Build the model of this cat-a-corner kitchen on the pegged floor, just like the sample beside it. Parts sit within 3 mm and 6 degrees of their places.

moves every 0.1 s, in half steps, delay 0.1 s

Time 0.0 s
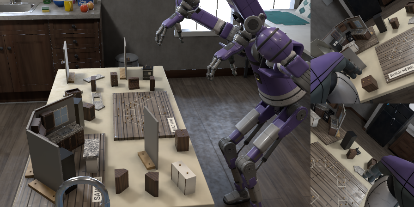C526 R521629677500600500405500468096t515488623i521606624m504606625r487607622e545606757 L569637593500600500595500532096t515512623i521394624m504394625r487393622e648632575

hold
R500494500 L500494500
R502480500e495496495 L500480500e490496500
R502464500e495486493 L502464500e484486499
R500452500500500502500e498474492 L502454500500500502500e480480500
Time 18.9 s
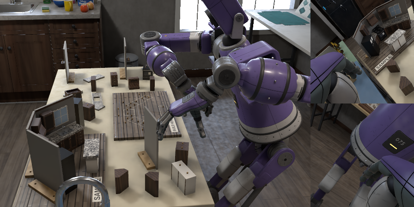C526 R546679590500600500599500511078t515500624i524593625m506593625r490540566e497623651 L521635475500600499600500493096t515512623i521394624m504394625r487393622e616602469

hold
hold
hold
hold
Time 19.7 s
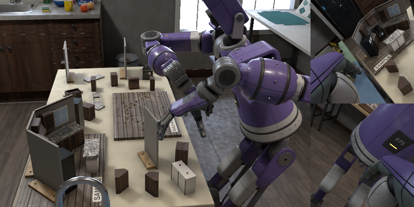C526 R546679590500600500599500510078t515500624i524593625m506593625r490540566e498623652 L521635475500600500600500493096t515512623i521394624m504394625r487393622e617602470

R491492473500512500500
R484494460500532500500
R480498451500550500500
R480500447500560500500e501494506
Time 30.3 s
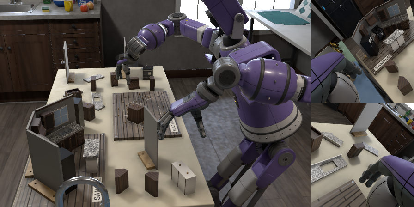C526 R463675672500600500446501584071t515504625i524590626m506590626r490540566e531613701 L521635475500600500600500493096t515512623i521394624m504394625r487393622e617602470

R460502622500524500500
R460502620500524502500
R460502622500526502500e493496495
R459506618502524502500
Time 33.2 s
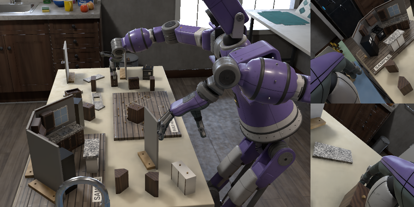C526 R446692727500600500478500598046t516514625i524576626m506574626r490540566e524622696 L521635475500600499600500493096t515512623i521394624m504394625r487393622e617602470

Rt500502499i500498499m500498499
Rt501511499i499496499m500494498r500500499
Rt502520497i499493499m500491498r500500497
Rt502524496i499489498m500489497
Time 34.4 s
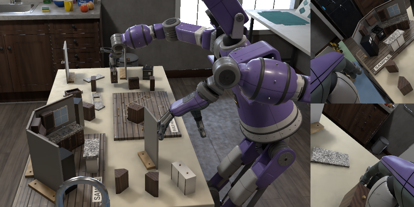C526 R446686727500600500479500598042t515516624i524572625m506572625r490541559e525619696 L521635475500600500600500493096t515512623i521394624m504394625r487393622e617602470

Rr500501498
hold
hold
R502484498500498500500
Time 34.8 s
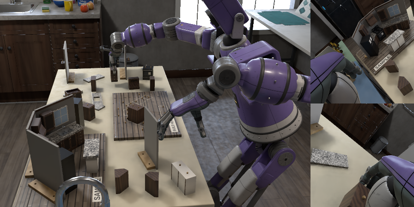C526 R446684727501600500479501598042t515516624i524572625m506572625r490542556e525618696 L521635475500600499600500493096t515512623i521394624m504394625r487393622e617602470

R507468493500496500500
R524454477500490502500
R543450459500482500500
R560458442500474500500
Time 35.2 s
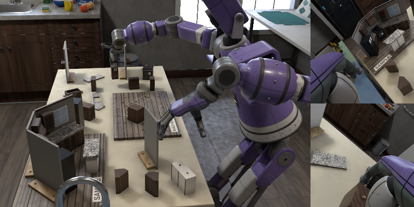C526 R448678724500600500475500597042t515516624i524572625m506572625r490542556e529616700 L521635475500600500600500493096t515512623i521394624m504394625r487393622e617602470

R572470429500468500500
R582484419500464498500
R587492414498462498500
R589500412498462498500
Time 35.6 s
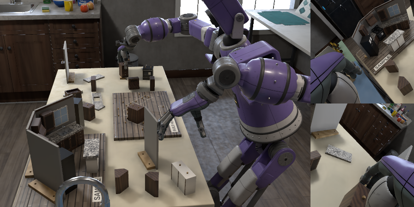C526 R463672709500600501454499589042t515516624i524572625m506572625r490542556e547615709 L521635475500600500600500493096t515512623i521394624m504394625r487393622e617602470

R592508407498460498500
R589520412500460498500
R586532416500462498500
R564546439498474498500
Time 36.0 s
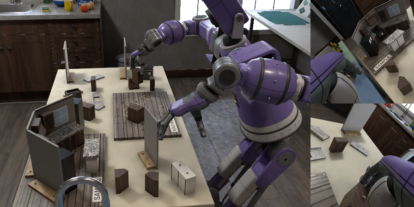C526 R482673690499600501430499571042t515516624i524572625m506572625r490542556e563618714 L521635475500600500600500493096t515512623i521394624m504394625r487393622e617602470

R538552462498484498500
R519546480
R507532493
R502516500
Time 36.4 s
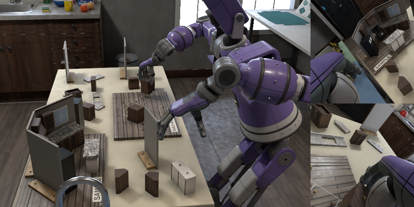C526 R492683680500600500421500561042t515516624i524572625m506572625r490542556e568619714 L521635475500600500600500493096t515512623i521394624m504394625r487393622e617602470

Rt501523496i498489498r500501500
hold
hold
hold
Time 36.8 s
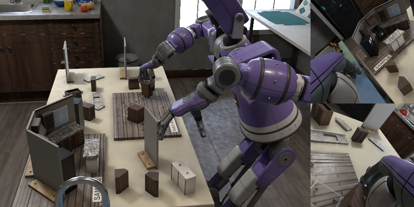C526 R492685680500600500421500561042t515516624i523572625m506572625r490543556e567619714 L521635475500600499600500493096t515512623i521394624m504394625r487393622e617602470

hold
R500502500
R498504500498498500500e506506499
R498506498e506506499
R500508500
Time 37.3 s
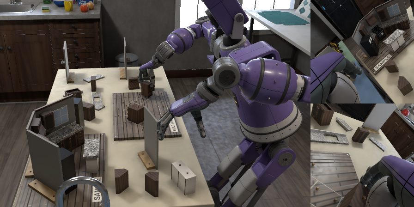C526 R492686680500600499420501560042t515516624i523572625m506572625r490543556e568619714 L521635475500600500600500493096t515512623i521394624m504394625r487393622e617602470

R500508500
R502512500
R500510498
R500510500t500523496
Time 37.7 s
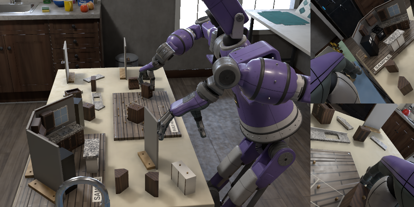C526 R492688680500600499420501560042t515516624i523572625m506572625r490543556e568620714 L521635475500600499600500493096t515512623i521394624m504394625r487393622e617602470

R500508500
hold
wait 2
Li499500500m500507500r500502500
Li497500500m500533494r500520501
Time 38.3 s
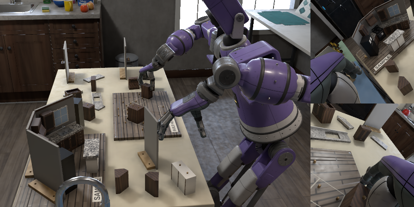C526 R492689680500600499420500560042t514516624i523572625m506572625r490543556e567620714 L521635475500600500600500493096t515512623i521394624m504394625r487393622e617602470

Li495500500m501556473r501552487
Li495500500m502552457r502563457
Lm502529460r502543447
Lr502515460
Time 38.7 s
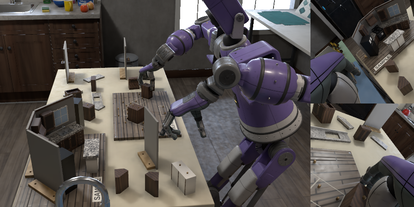C526 R492689680500600499420500560042t514516624i523572625m506572625r490543556e567620714 L521635475500600500600500493076t515512623i516395624m505448601r488445608e617602470

Lm501502491r501502486
Lm500500494r500500494
Lm500500496
Lr500499497
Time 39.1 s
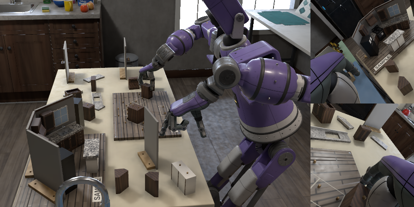C526 R492689680500600499420500560042t514516624i523572625m506572625r490543556e567620714 L521635475500600500600500493072t515512623i515395624m506457577r490461569e617602470

hold
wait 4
Rt500513498i500494499m500493498 Lt500495502i500510502
R500502500t500501500i500499500m500499500 Lt500490502i500516502
R500500500t500499500i500501500m500501500 Lt500489501i500516501
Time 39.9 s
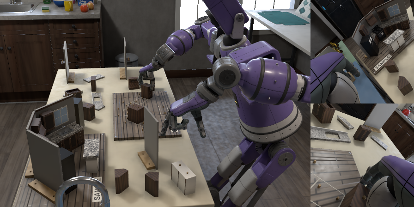C526 R492689680500600499420500560042t514515624i523572625m506572625r490543556e567620714 L521635475500600500600500493067t515510624i515400625m506457574r490460566e617602470

Rt500499500i500502500m500502500 L502498500t500488500i500505500
R502494500t500499500i500502500m500502500 L508490498500502500500t500493500
R502486500t500498500i500503500m500503500 L517484495500508500500t500491501i501511500m500500499r500500499
R500478500t500493500i500509500m500509500r500499503 L533486490500522500500t500499500i500502500m500500499r500500501
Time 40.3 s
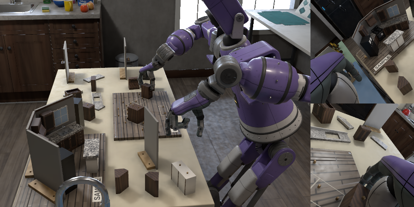C526 R492688680500600499420501560047t514513624i523575626m506575625r490543556e567620714 L522634475500600499600500492049t515497625i515409626m506457574r490460566e618602471

R500470500t501494500i500509500m500509500r500499505 L544492485500534500500t500494500i500505500r500500499
R500462500500498500500t501498500r500499505 L550494482500542500500t499500499i499496500m500500501r500500501
R500454502500494500500r500499505 L552496482500546500500m500500501
R503444504500480500500m501501500r500499505 L554498482500550500500t500502500
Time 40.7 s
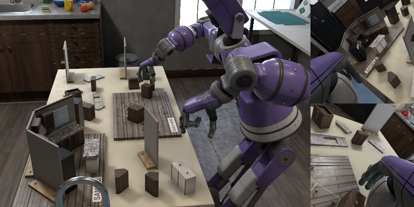C526 R492680680500600499419500559061t515508624i523584626m506584625r490542561e569619714 L532632471500600499594500465042t515492625i515414626m506457574r490460566e623604473

R505436505500468500500r500499504 L557498481500554498500
R505430507500460500500r500499503e553514498 L565498479500560498500
R507430507500456500500 L567500479500562498500
R507428507500454500500 L565500479502560498500
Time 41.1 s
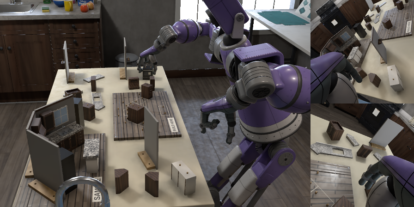C526 R493666681500600499407500537060t515509624i523584626m507584625r490541565e578621714 L545631467499600500571500430045t515494625i515413626m506456574r490460567e624607473

R508430509502454500500 L557500481502550498500
R508426511500452500500 L544502484500532498500
R508426511500452500500e504508499 L531502490498516498500
R510428510502452500500e492508502 L515500495
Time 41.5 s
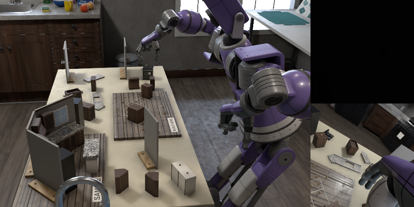C526 R495650683500600499400500503060t515509624i523584626m507584625r490540566e585622714 L556631463499600501546501411045t515494625i515413626m506456574r490460567e624608472

R510432510502456500500 L504500499
R508450509500468500500 L498500500500500498500
R508470509500480500500
R505486505500490500500
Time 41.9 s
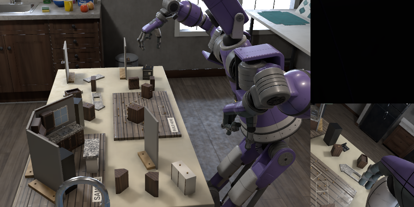C526 R497637685499600500403499474060t515509624i523584626m507584625r490540566e583623714 L558631463500600500544500410045t515494625i515413626m506456574r490460567e624608473

hold
R500500500
hold
B500500499
B500500492
B500500479
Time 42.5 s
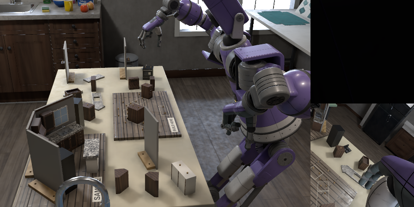C526 R498636686500600500404499472060t515509624i523584626m507584625r490540566e583622714 L558631463500600500544500410045t515494625i515413626m506456574r490460567e624608473

B500500464
B500499451
B499499441
B499499433
